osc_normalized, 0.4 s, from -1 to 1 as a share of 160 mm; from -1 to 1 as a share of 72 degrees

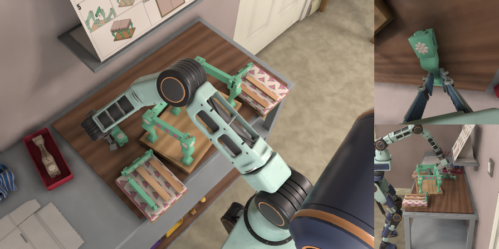R 689 -42 822, 41 -41 -81, 23 91 -34, 20. Base. Camera 64 385 1966, 28 -44 -85, -83 -56 2

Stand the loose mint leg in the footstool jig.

[-0.017, 0.013, 0.339, -0.013, 0.007, 0.015, 0.99, 0.000, 0.000, 0.000]
